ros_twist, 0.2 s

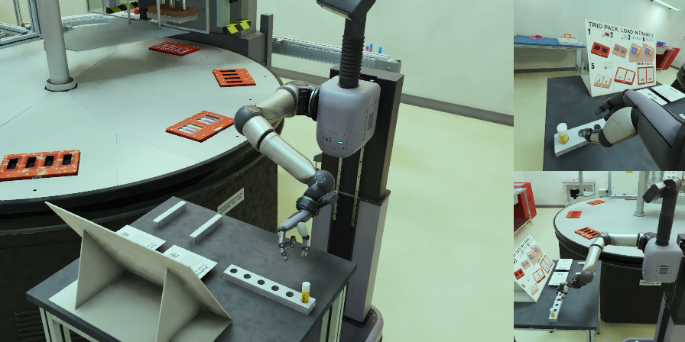R 585 113 998, 46 44 -77, 69 -73 0, 18, tips 13 18 104, 13 61 106, 6 37 62, -8 34 55. Base. Camera 1545 567 1791, -76 -45 -47, -52 85 3

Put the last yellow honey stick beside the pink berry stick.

twist: {linear: {x: -0.001, y: 0.008, z: 0.002}, angular: {x: 0.00, y: 0.00, z: 0.00}}
gripper: {position: 0.018}
thumb: {thumb_x: 0.000, thumb_y: 0.000, thumb_z: 0.000}
index: {index_x: 0.000, index_y: 0.000, index_z: 0.000}
middle: {middle_x: 0.000, middle_y: 0.000, middle_z: 0.000}
ring: {ring_x: 0.000, ring_y: 0.000, ring_z: 0.000}
cmd_vel: {linear: {x: 0.000, y: 0.000}, angular: {z: 0.00}}
